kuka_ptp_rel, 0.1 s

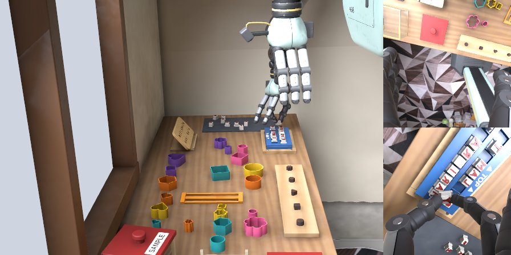R joints 47 93 -94 124 -42 -17 77, 261 -405 75, 4 13 -99, 83 55 11, 10, tips 0 -15 145, 23 91 139, 0 12 147, -23 87 141. L joints -14 135 16 125 -60 32 -124, 417 356 409, 0 0 -100, 0 -100 0, 126, tips 0 76 145, 23 -74 147, 0 -74 147, -23 -74 147. Torso joints 801. Base. Camera 688 1465 726, -6 -94 -33, -100 8 -5

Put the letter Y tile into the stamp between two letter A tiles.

R: PTP_REL {A1 -0.95, A2 -1.23, A3 -0.38, A4 1.86, A5 2.26, A6 -2.93, A7 9.17}
R: GRIP(0.0)
